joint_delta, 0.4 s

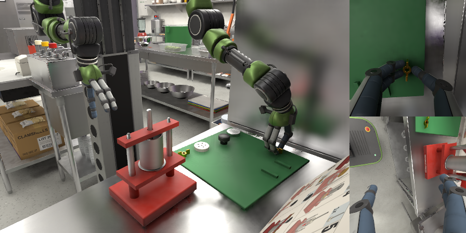R joints 1 -44 137 0 -108 0, 224 -225 1037, 43 -1 -90, 90 -3 43, 126, tips 0 -75 146, 12 74 147, -12 74 147. L joints -11 28 42 -42 -72 -79, 606 194 895, 0 0 -100, 24 97 0, 14, tips 0 17 145, 12 -14 147, -12 -15 146. Torso joints 845. Camera 897 -526 1307, -68 62 -39, 67 74 -1

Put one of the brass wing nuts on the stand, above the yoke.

Ri500500500m500500500 L500500499500501500486t500497500i500503499m500503499
